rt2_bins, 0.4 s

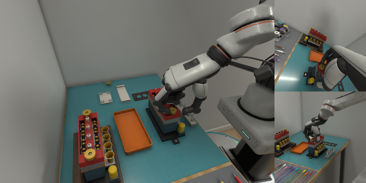R 530 117 115, 1 0 -100, 98 -19 1, 17, tips 25 41 155, 25 97 158, 9 62 105, -14 57 94, -30 55 85. Base. Camera 713 451 462, -13 -80 -59, -99 15 1

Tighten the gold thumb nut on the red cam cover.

0 133 111 128 128 128 128 224 128 128 128 128 127 127 128 128 128 128 128 128 128 128 128 128 128 128
